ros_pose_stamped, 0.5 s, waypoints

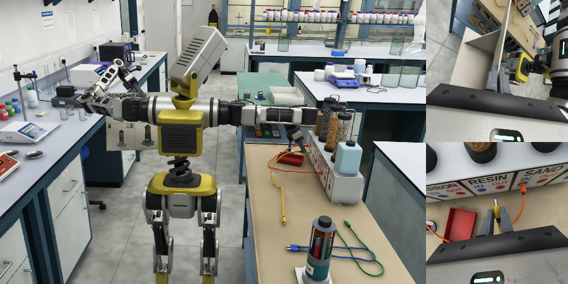R 315 -585 143, -3 -52 -86, -100 -7 7, 15. L 415 259 378, -25 -70 -67, -86 -15 48, 3. Base. Camera -1407 -182 886, 92 4 -38, 5 -100 2
right_pose: {position: {x: 0.3153, y: -0.5851, z: 0.1434}, orientation: {x: 0.710, y: -0.651, z: 0.169, w: 0.208}}
right_gripper: {position: 0.0145}
left_pose: {position: {x: 0.4146, y: 0.2587, z: 0.3776}, orientation: {x: 0.750, y: -0.521, z: 0.104, w: 0.393}}
left_gripper: {position: 0.0028}
base: {forward: 0.0000, left: 0.0000, turn_left: 0.000}

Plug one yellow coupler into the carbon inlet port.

right_pose: {position: {x: 0.4435, y: -0.6027, z: 0.0915}, orientation: {x: 0.667, y: -0.687, z: 0.246, w: 0.152}}
right_gripper: {position: 0.0000}
left_pose: {position: {x: 0.4149, y: 0.2588, z: 0.3780}, orientation: {x: 0.750, y: -0.520, z: 0.103, w: 0.396}}
left_gripper: {position: 0.0001}
base: {forward: -0.0003, left: 0.0000, turn_left: 0.000}
